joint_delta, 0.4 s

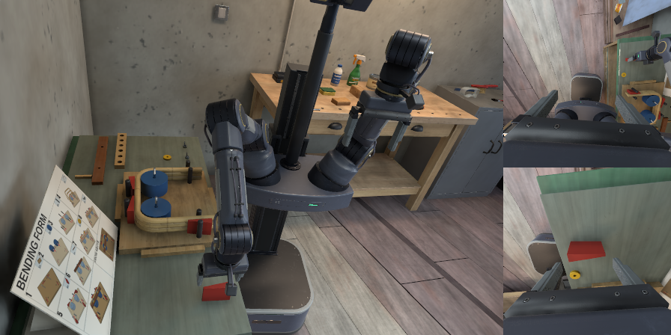R joints 11 52 4 73 -29 71 -2, 521 -298 832, -26 -5 -96, 18 -98 1, 96. L joints -41 35 -3 42 -15 115 33, 446 21 1259, 0 0 -100, 0 -100 0, 110. Torso joints 497. Base. Camera 1125 -388 1601, -83 16 -54, 9 98 16

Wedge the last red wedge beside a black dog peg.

R511505511506487490508500 L500502500497500502499500 B500500500
